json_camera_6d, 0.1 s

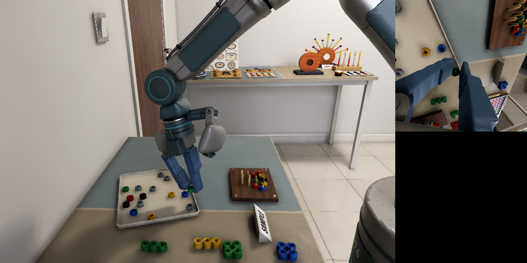R -5 130 674, 25 93 27, 88 -10 -47, 16. Base. Camera 432, -3 -93 -38
{"arm": {"position": [-0.005, 0.130, 0.674], "rotation": [0.410, -0.354, 0.840, 0.876, -0.104, -0.472], "gripper": 0.016}, "base": [0.000, 0.000, 0.000]}

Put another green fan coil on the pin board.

{"arm": {"position": [0.045, 0.109, 0.693], "rotation": [0.590, -0.319, 0.741, 0.772, -0.046, -0.634], "gripper": 0.012}, "base": [0.000, 0.000, 0.000]}
